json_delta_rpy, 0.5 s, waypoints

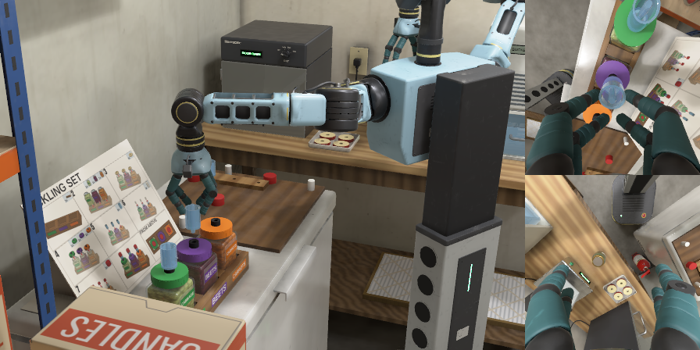R 347 -218 358, 0 0 -100, 0 100 0, 112, tips 19 -66 131, 19 66 131, -19 66 131, -19 -66 131. L 41 697 233, 0 0 -100, 57 82 0, 28, tips 19 22 131, 19 -22 131, -19 -11 128, -19 13 128. Base. Camera -1202 1355 905, 76 -51 -40, -56 -83 0

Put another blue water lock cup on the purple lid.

{"right": {"position": {"x": -0.2, "y": 0.1, "z": 0.1}}, "left": {"position": {"x": 0.2, "y": -0.7, "z": -34.3}, "grip": 0.11, "thumb": {"thumb_x": 0.0, "thumb_y": -8.0, "thumb_z": -1.8}, "index": {"index_x": 0.0, "index_y": 14.0, "index_z": -5.0}, "middle": {"middle_x": 0.0, "middle_y": 1.3, "middle_z": -0.8}, "ring": {"ring_x": 0.0, "ring_y": -1.3, "ring_z": -0.8}}, "base": {"forward": 0.0, "left": 0.1, "turn_left": 0.0}}
